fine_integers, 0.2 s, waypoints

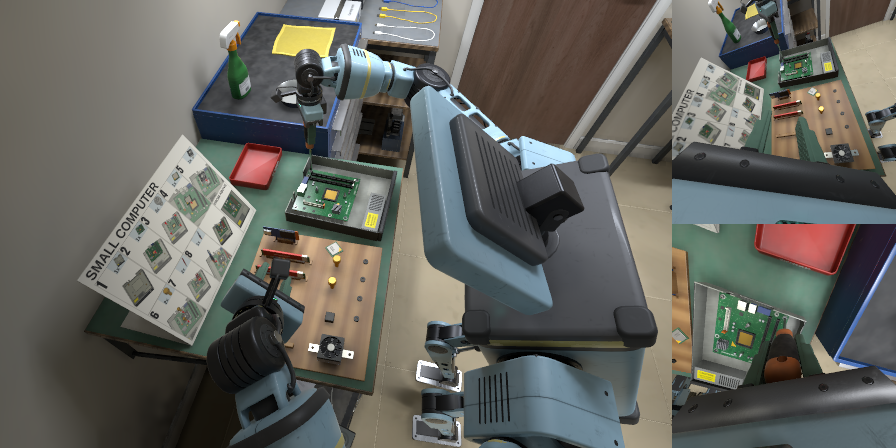R 607 -404 166, 4 3 -100, 48 -88 -1, 33. L 528 133 325, 16 -80 -59, -87 17 -47, 35. Base. Camera 365 417 911, 11 -57 -81, -98 -20 0
60670,-40431,16587,-30252,-7775,-649,3269,52786,13330,32534,13770,-21245,12013,3469,0,0,0

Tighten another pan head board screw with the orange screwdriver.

60635,-40423,16090,-31230,-904,-700,0,52848,13301,32503,13771,-21247,12010,3469,-2,-16,1
